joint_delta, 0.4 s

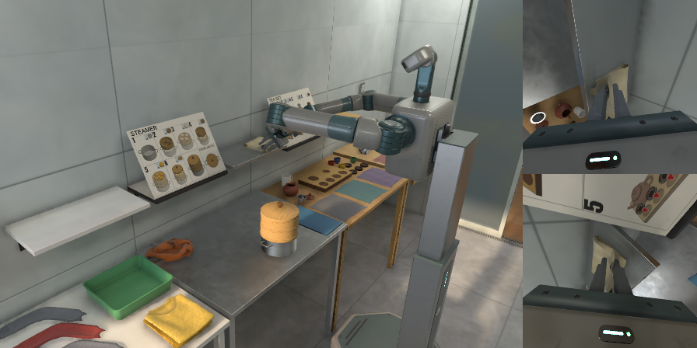R joints 84 31 -96 84 58 -33 -39, 852 -72 391, 65 45 -61, -63 -12 -77, 15. L joints 96 19 -116 91 36 -51 16, 830 33 390, 78 -16 -61, 63 13 77, 15. Torso joints 936. Base. Camera -449 1647 1126, 57 -72 -40, -78 -63 1

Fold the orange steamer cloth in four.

R500549516598450459554500 L516533509596484443528500 B500500500
